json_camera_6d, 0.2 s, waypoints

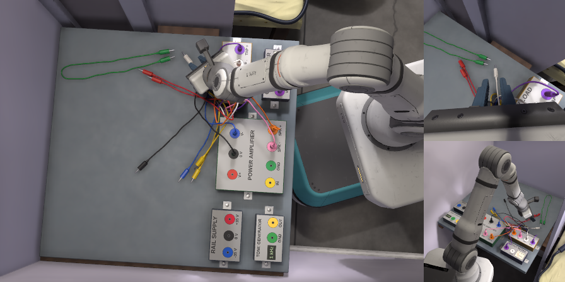R -37 -203 1341, -36 -35 86, 78 -61 8, 21. Base. Camera 1427, -1 -10 -100
{"arm": {"position": [-0.037, -0.203, 1.341], "rotation": [-0.502, -0.708, -0.497, 0.785, -0.614, 0.083], "gripper": 0.021}, "base": [0.000, 0.000, 0.000]}

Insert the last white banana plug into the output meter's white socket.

{"arm": {"position": [-0.037, -0.205, 1.355], "rotation": [-0.520, -0.698, -0.491, 0.780, -0.623, 0.060], "gripper": 0.021}, "base": [0.000, 0.000, 0.000]}
